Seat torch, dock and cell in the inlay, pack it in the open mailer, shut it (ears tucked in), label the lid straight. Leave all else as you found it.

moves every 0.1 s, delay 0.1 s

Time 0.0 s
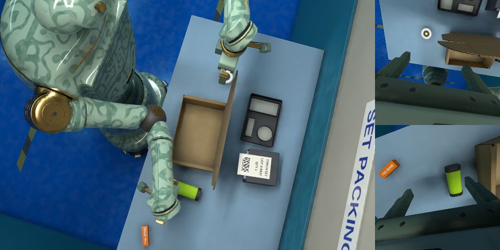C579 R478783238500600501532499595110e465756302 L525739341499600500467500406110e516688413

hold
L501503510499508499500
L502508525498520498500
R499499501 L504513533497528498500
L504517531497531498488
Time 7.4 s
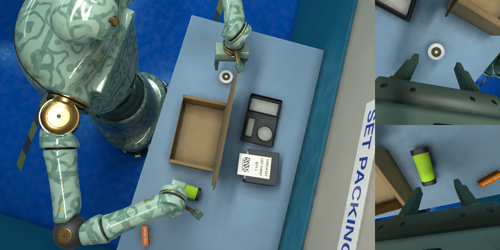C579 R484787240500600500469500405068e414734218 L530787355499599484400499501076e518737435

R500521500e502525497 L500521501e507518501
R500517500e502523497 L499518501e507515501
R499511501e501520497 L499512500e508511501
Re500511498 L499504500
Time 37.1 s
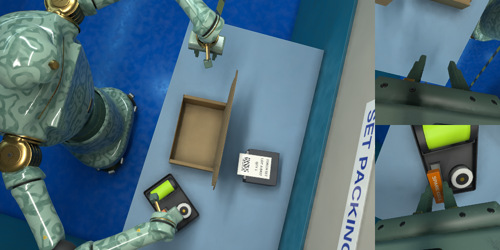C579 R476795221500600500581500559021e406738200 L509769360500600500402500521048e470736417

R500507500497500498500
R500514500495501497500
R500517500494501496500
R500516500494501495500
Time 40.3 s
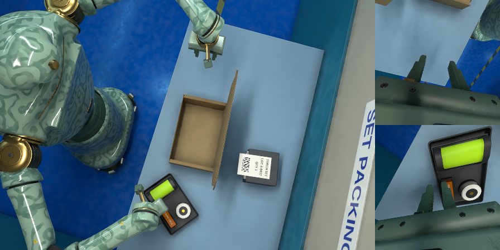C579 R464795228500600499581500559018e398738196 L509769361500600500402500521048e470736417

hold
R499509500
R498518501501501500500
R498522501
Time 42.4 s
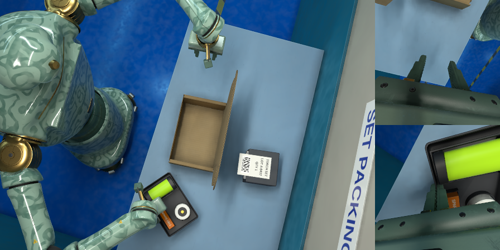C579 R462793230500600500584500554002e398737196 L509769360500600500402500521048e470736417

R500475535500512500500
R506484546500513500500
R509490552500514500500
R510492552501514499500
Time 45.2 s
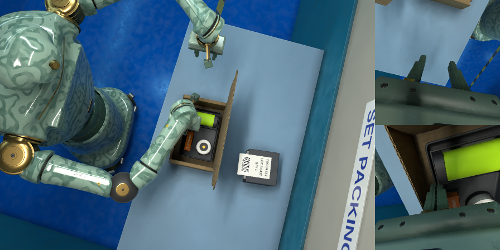C579 R490806305499600500598501479002e445753248 L509769361500600500402500521048e470736417

R500506500
R499501500
R499499500
hold
R499500500500500500510
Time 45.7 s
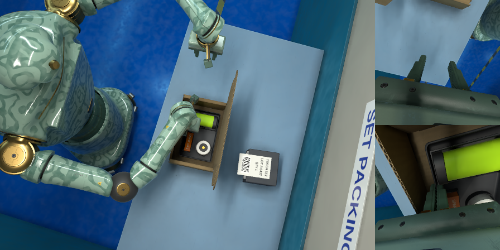C579 R490809305500600500598500479002e444754248 L509769361500600500402500521048e470736417

hold
hold
R500499500
R500496500
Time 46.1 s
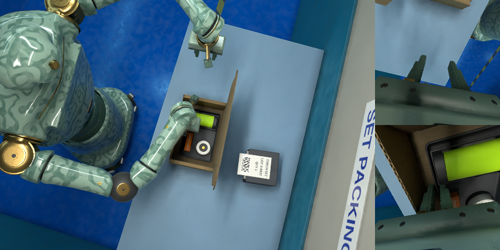C579 R490809305500600500598500479012e444754248 L509769361500600500402500521048e470736417

R500481500
R499465500
R499456500
R499456498501500500500 L500498499499500500500
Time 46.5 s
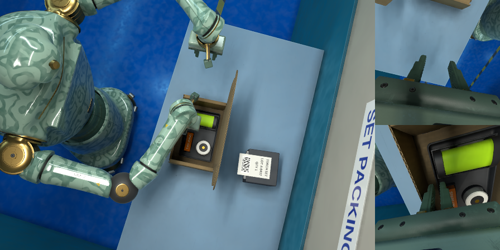C579 R490797305500600500598500479012e446746248 L509769361500600500402500521048e470736417

R501460490503500499500 L502497497497500500500
R502466480506500498500 L503496496496499501500
R503472467510501497500e486499464 L504494494494499501500
R504476458513501496530 L505492492492499500494
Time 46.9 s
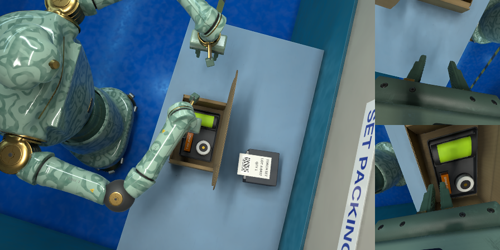C579 R491782297503600509598499479012e443740238 L510767359499600494402500520048e470737417

R504479454514501496500 L505491491491499500500
R504478454514502496500 L505491492491499501500
R504478455514502495500 L506491492491499501500
R505478455513501495500 L506491491490499501500
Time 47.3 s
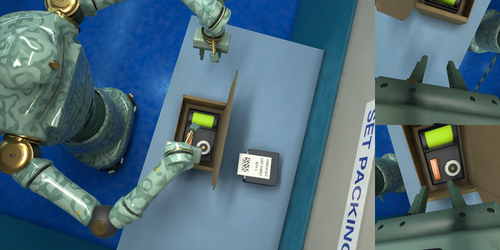C579 R493774280509596527597497476042e435742224 L513764356498598482402502519042e470738416

R505478454513501496500 L506491491490499501500
R505477454514502496500 L507490492490499500500
R504477454514502496500 L509490491489499500500
R505478456514501495500 L511490489486499501500
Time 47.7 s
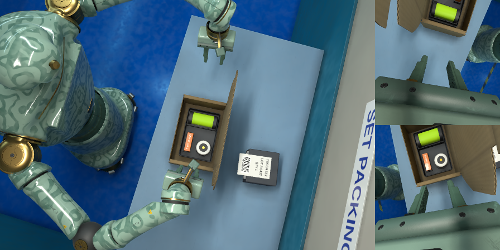C579 R495763258517586547596496473042e422742210 L516760351497594466401503517042e471740415

R513481464513501495500 L514491489484498502500
R522486473513501496500 L519493489483498502500
R532491484512501497500 L528494487477498502500
R537495493510502497500 L533495485473497502500
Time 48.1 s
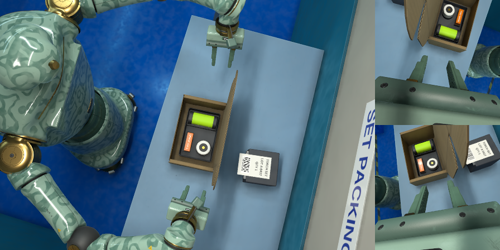C579 R504757245523574563596495471042e423740211 L525757346495581442401504514042e472745410

R525498499506501498500 L523497490481497501500
R509500501 L508499496
R500499501
hold
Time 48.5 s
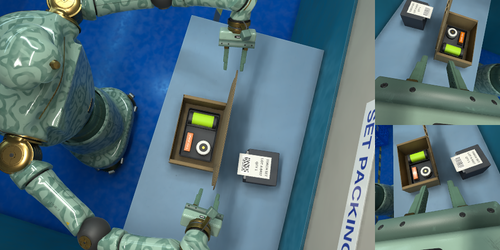C579 R511757245524570567595495470042e428739216 L531756343496570429401505510042e472747407

hold
hold
L499499501
R499500501 L499499502
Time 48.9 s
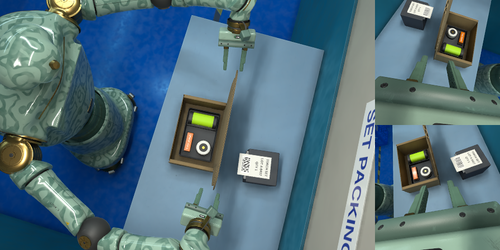C579 R511757245524570567595495470042e428739216 L531756343496570429401505510042e472747407

hold
L500500501
hold
R499499500
R502499507 L499500492
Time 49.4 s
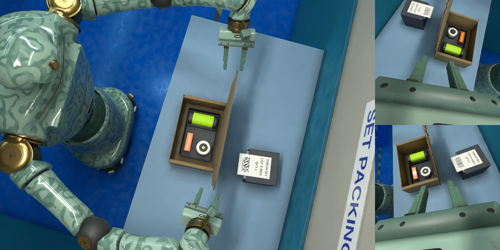C579 R511757245524570567595495470042e428739216 L531757344496570429401505510042e472747408

R507499519501501501500 L499501478500500502500
R511499528501501502500 L499501468500500503500
R512499531501501503500e515502519 L499501465500500503500
R508499526500503502468 L498501471500497502468
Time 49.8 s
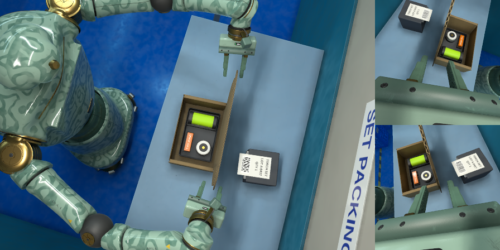C579 R514757253524570567595498469042e433739221 L531757334494570429401502510042e474746399

R502500516500508501500 L496501483500492501500
R498501508500516500500 L494501493500485500500
R495500505500523500500 L493500498500478500500e492521522
R493500505500529500500 L492500498500471500500
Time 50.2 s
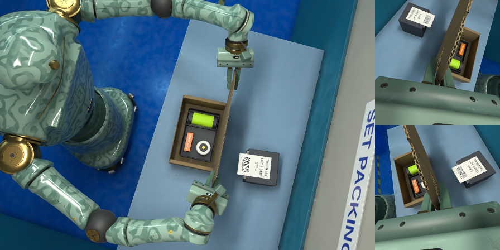C579 R515757260533571562589499454010e429746218 L529758328504571429400500494010e472752403

R493500506501535500500 L492501497499464500500
R493501507501539500500e484520491 L491501496499461500500
R493501508501541499500 L490502496499460500500
R494501509501541499500 L491502495500460500500e502497495
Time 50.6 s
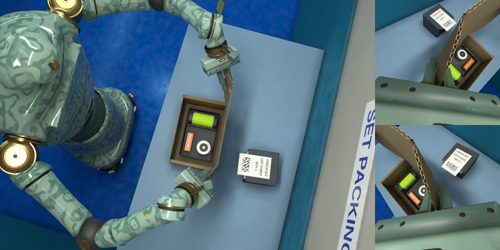C579 R513757262556571542560499420011e423753214 L526758327534571438413500451010e469755411

R495502510501541500500e509484504 L492502493500460500500e507494481
R498502512501539500500e517466508 L493502489499461500500
R499502515501537501500e523454514 L493502487499463500500
R499501515500528500500e522456518 L494502486500472500500
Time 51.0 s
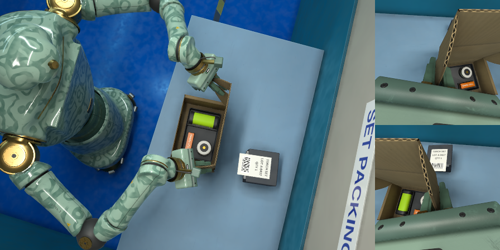C579 R511758266571570500500500400010e428742216 L522759324565570471460500409010e473751401

R500500509499516500500e513472512 L497501490501485500500
Re506489507 L498499495
R500500503
hold
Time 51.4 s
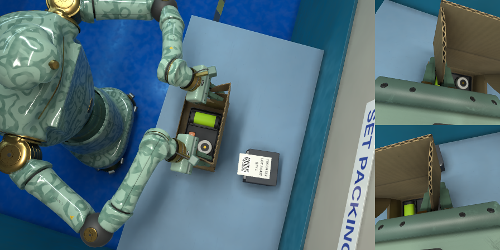C579 R511758269570570485479500402011e431736219 L521759321570570485479500402010e474749395

R499499500500500500500 L499499500500500500500
hold
hold
hold
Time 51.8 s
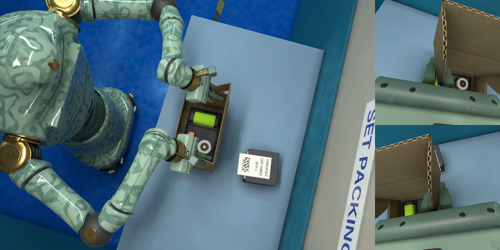C579 R510758269570570485479501402011e431736219 L521759321570570485480500402010e474749395

hold
R501500504 L498500496
R500500505499497501500e501496501 L497500494501504501500
R494500497499483501500e484497482 L494499503501518501500
R486499487499467501527e464507464 L492499516501533501527
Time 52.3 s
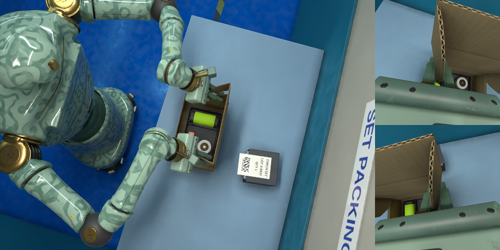C579 R510758270570570488483500402012e431735219 L521759321569571483476500403011e474749395

R480499479500460500500e452516458 L490498527500540499500
R480499474501460499515e450515463 L492498532499541498525
R484501470501460498500 L497500534499540498500
R492500467501460497505 L505500533498539498504
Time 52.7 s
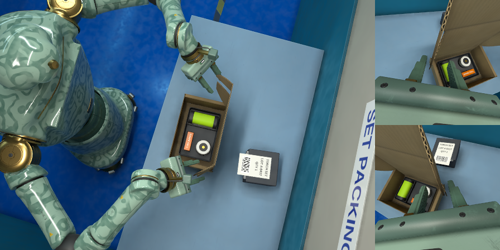C579 R502758259564570532544500410044e409740202 L518759334546569445423500436044e465757420

R508499465502462497500 L520500528497538499500
R523498466503465497504 L534499521497535499504
R530499477503472498500 L536499510497528498500
R529498489502478498500 L531497500498522498500
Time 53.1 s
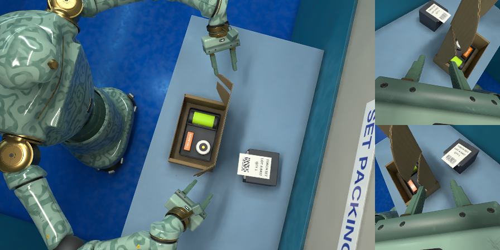C579 R509758246543565562582501442053e415740205 L529759342514565426402500481052e467755418

R526497495501482498500 L527496495499518499500
R518497497500488499500 L518498495500512499500
R508499498 L507500497
R501499499499499500500
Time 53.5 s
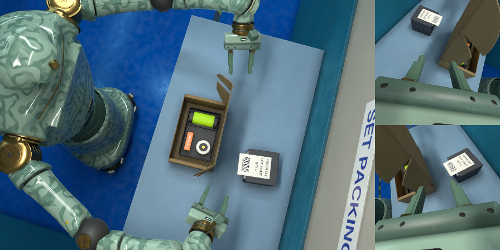C579 R517758245532564570591500458053e429735217 L537758341501564423400500499052e472748405

hold
hold
hold
hold
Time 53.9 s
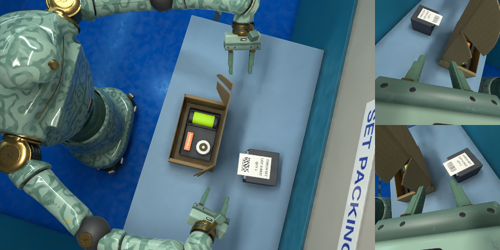C579 R517757245532564570591500458053e429735217 L537758341502564423400501499052e472748405

R498499500
R498499499 L499498499
hold
hold
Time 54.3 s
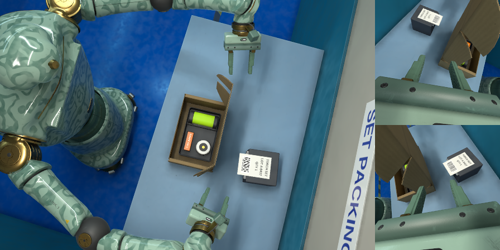C579 R517757244532564570591500458053e428735217 L537758340502564424400501498052e472748405

R499499500
hold
R499499503500500499500 L498499497500501500500
R497500516500500497500 L495499486499503498500
R494501528500499496500 L490498475499505496500
R491501532499495497500 L483499472500508496500
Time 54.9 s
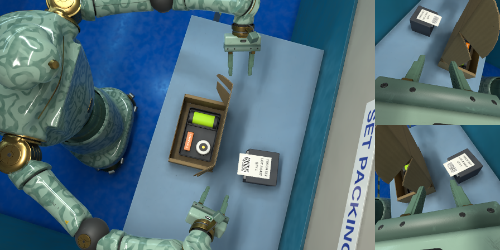C579 R516758249534563570591497458053e426738214 L536758337501564423400502501052e473749403

R489499532499491498500 L479500475500510498500
R490500531500490499500 L479500477500511499500
R493500530500490500500 L482500476500510499500
R497500529500491500500 L485500475500508499500
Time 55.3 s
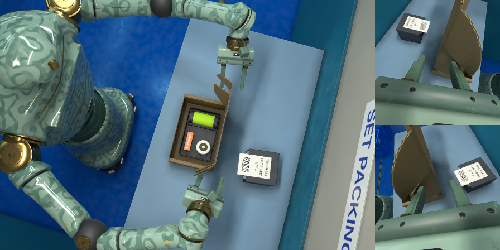C579 R513758260528563572594495468053e427739215 L529758327493564423401505514052e473750400

R497501525499493498500 L486501479500506498500
R489503518497497490500 L482503489498504491500
R479506511496499482500 L476506499496501483500
R472508508496500478500 L472508505495500478500
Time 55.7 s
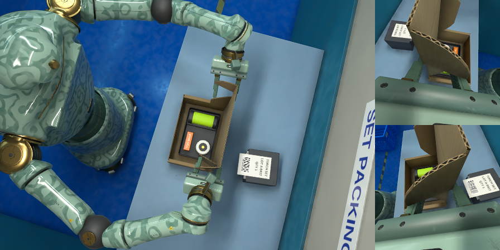C579 R510759270527563572596485478053e424743213 L521759319492564423404515523052e471757401

R472510507495500477500 L472511506495500477500e477543528
R474513507495500477500 L474514505494501477500
R476516507495500477500 L476517504494501476500
R477519507495500477500 L477520504495500476500
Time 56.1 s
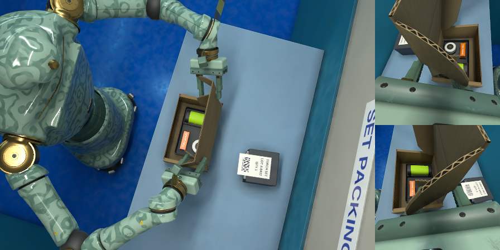C579 R499764273548556568585452479053e407751202 L510764322513556418415548520052e460775412

R479521506495500478500 L479522504496500479500
R482523503497500484500 L483523503498503484500
R486521497500503492500 L487523503502508490500
R488509483504509504500 L488520505513520497500
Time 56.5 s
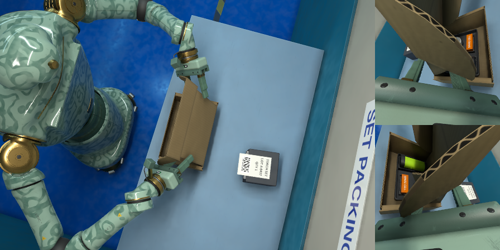C579 R490773274562545564569430482053e395756199 L502773324525547415432571520052e448787417

R489497472509516515500 L488516509523531500500e531465499
R488491471513522522500 L491512511525534497500e533462491
R486492477515527528507 L495513510522531491510
R482492484518532533500 L498514508517527484500
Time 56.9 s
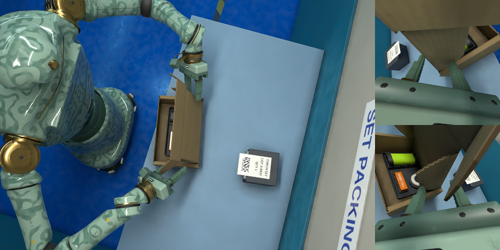C579 R485773264567552554575451455054e387751195 L498780327495570429454561564053e460773414

R478496491521535536505 L499516506512524480506
R477504501519534534500 L501516505509521480500
R476513510517530531508 L502515504507518480505
R474521518517529530500 L503514503504514481500
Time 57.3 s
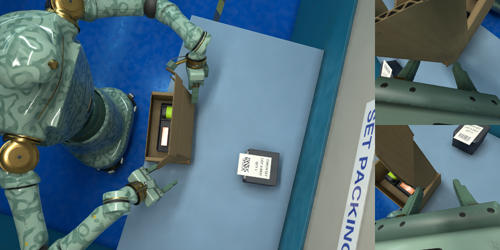C579 R476773262559570540554503416072e389749195 L498786330495583444496556583073e461773412

R471526523517529530507 L503514503502512482506
R470528526516529530500 L503513502501512482500
R473525524515526527500 L503511502501511483500
R483514515509516516500 L502506501501506490500
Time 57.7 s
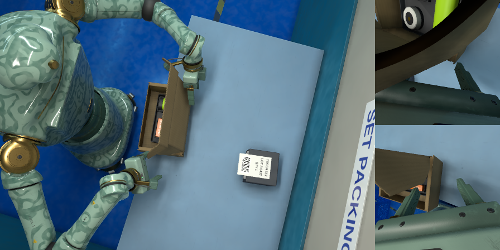C579 R464784271542583538506539408079e395755198 L499793331507584446527550582079e457779412

R493504505503505506500
hold
R500500500 L500500500500500500500
R500500500500500500500
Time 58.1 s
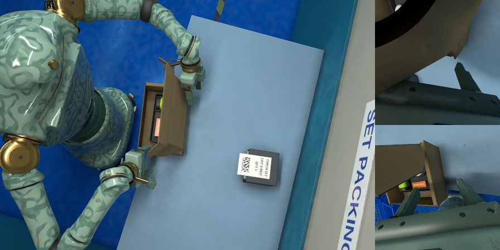C579 R462786274537584539494544410079e395756199 L500794331510584447532548581079e456780412

hold
R499499498500501500500 L500499504500499501500
R497499490502503502500 L503497517499496503500e497499510
R495498483504505505500 L507494531497494506500e494497520
R494498480506507506500 L509493537497493507500
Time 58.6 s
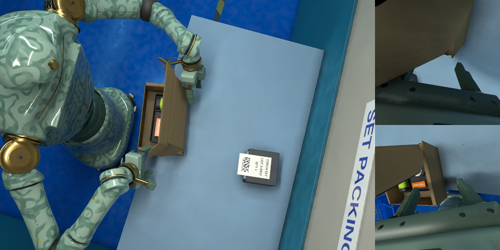C579 R461786271536584539490545411079e392755197 L501793336509584446528550582079e455779417

R494499481506508506500 L508494537497491508500
R493502483508510509500 L500496534496488511500
R491504486511514512500 L490499529494484515500
R489507489514518515500 L477501523492478519500
